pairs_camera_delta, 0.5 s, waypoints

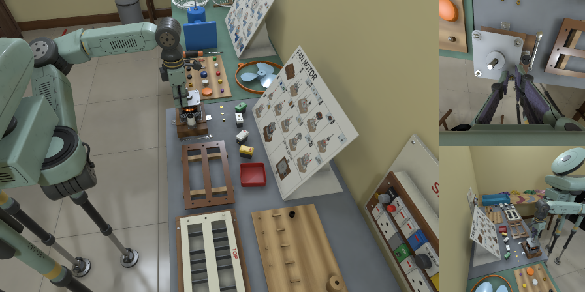R -136 -158 997, 3 66 75, 28 71 -64, 12. Base. Camera 770, -4 -66 -75

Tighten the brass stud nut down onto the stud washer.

position x=+1 y=+0 z=+1 rotation rx=+0.0 ry=+0.2 rz=+0.1 grip=-12 | base forward=+0 left=+0 turn_left=+0.0
